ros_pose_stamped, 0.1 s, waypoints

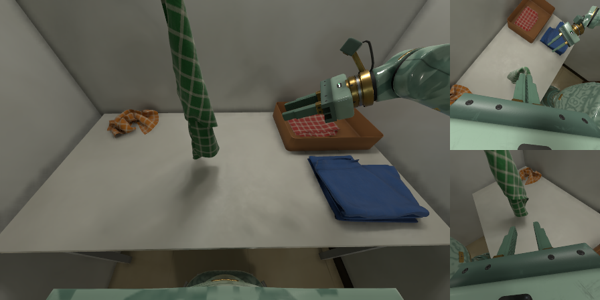R 481 -166 329, 31 77 -56, 93 -38 0, 35. L 523 110 578, 21 -51 -83, -92 -40 1, 2. Base. Head 0 49. Camera 152 0 552, 66 0 -75, 0 -100 0
right_pose: {position: {x: 0.4814, y: -0.1657, z: 0.3286}, orientation: {x: -0.733, y: -0.494, z: -0.388, w: 0.261}}
right_gripper: {position: 0.0352}
left_pose: {position: {x: 0.5235, y: 0.1100, z: 0.5777}, orientation: {x: 0.803, y: -0.522, z: 0.238, w: 0.162}}
left_gripper: {position: 0.0022}
base: {forward: 0.0000, left: 0.0000, turn_left: 0.000}
head: {pan: -0.001, tilt: 0.850}

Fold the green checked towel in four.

right_pose: {position: {x: 0.4743, y: -0.1606, z: 0.3337}, orientation: {x: -0.728, y: -0.484, z: -0.404, w: 0.270}}
left_pose: {position: {x: 0.5248, y: 0.0746, z: 0.5922}, orientation: {x: 0.784, y: -0.543, z: 0.246, w: 0.174}}
left_gripper: {position: 0.0048}
base: {forward: -0.0004, left: 0.0004, turn_left: 0.000}
head: {pan: 0.003, tilt: 0.851}
